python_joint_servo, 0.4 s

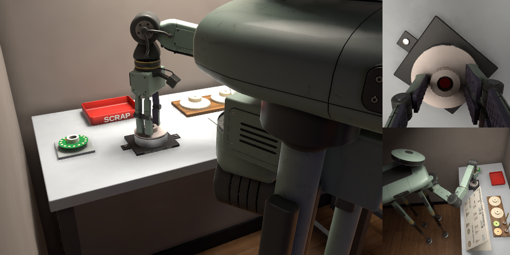R joints 77 103 -68 115 -68 103 -153, 612 -117 59, 0 0 -100, -27 96 0, 46. Torso joints 557. Base. Camera -19 444 446, 59 -68 -43, -75 -66 1
arm.servo_j([1.344, 1.799, -1.191, 2.011, -1.195, 1.802, -2.664])
arm.gripper.move(0.046)
torso.move(0.557)
base.move(0.000, 0.000, 0.000)

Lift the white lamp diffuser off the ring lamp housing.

arm.servo_j([1.364, 1.851, -1.221, 2.013, -1.165, 1.750, -2.287])
